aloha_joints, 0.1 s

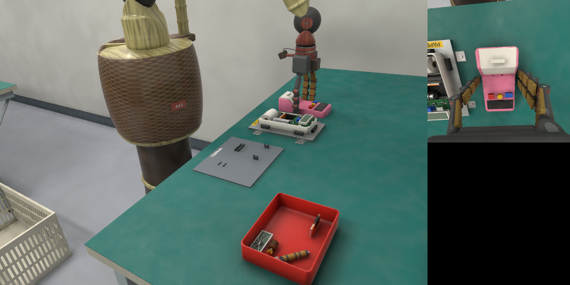R joints -38 24 51 75 0 30 20, 469 346 22, -1 -1 -100, -31 95 0, 95. Torso joints 294. Base. Camera 1178 -499 482, -74 48 -48, 58 81 -9
[-0.665, 0.426, 0.898, 1.308, 0.005, 0.519, 0.341, 0.72, 0.294, 0.000, 0.000, 0.000]

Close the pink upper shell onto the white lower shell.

[-0.665, 0.426, 0.898, 1.308, 0.005, 0.519, 0.341, 0.51, 0.294, 0.000, 0.000, 0.000]
